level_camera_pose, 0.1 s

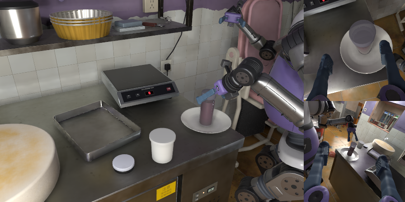R 413 231 1306, -28 7 -96, -96 -11 27, 100. L 226 420 825, -31 73 61, 90 1 44, 100. Camera 581, 0 47 88, 100 0 0
R603558577472507404404489527100 L556605456469573561590501544100

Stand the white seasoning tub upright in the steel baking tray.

L552602447460571557582501557100
